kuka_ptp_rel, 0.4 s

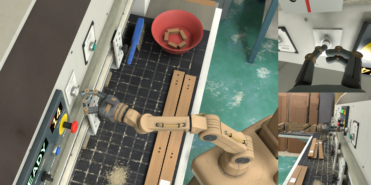R joints 30 31 59 -104 31 -2, 493 -365 452, 55 -83 5, 83 55 0, 0, tips 0 0 122, 10 9 91, -10 9 91. Torso joints 491. Camera 711 344 1717, -26 -43 -87, -87 50 1

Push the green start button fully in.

PTP_REL {A1 6.61, A2 -10.10, A3 17.96, A4 -18.86, A5 3.01, A6 18.36}
SET_thumb({thumb_x 0.0, thumb_y 0.0, thumb_z -1.3})
